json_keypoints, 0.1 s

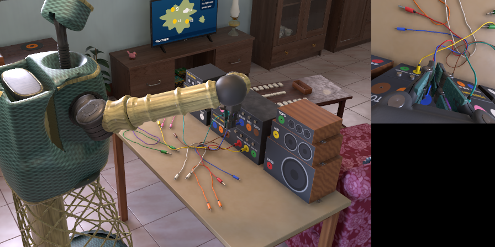R 743 -214 186, -2 0 -100, 2 100 0, 5. Base. Camera -526 -1670 1350, 49 70 -52, 83 -56 1
{"arm": {"points": [745.1, -213.2, 305.8, 742.9, -226.1, 185.9, 743.3, -201.3, 185.8]}, "base": [0.0, 0.0, 0.000]}

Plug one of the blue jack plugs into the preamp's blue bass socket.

{"arm": {"points": [750.8, -212.6, 305.5, 748.7, -223.1, 185.6, 749.1, -203.2, 185.4]}}
